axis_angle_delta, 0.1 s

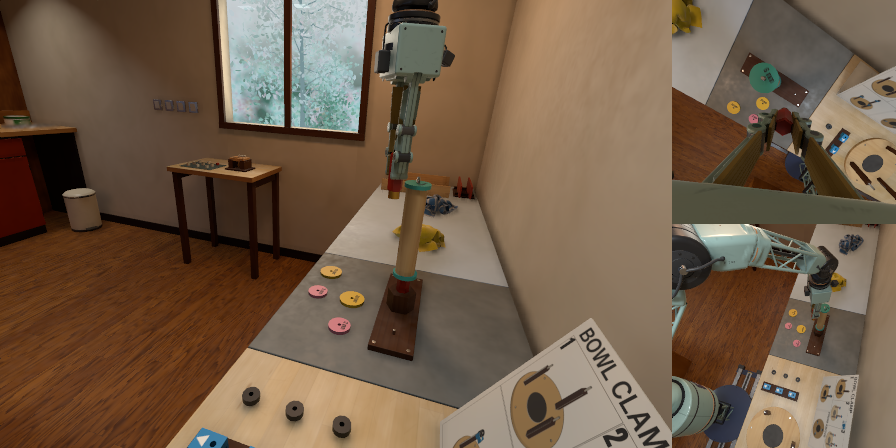R 669 -580 397, 0 -1 -100, -91 -41 0, 27. Base. Camera 0 -654 516, 90 26 -36, 30 -95 5

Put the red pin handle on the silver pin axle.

position: 2.9 -1.5 4.3; rotation: 0.72 0.20 -0.66 0.1; gripper: 1.8
base: 0.0 0.0 0.0
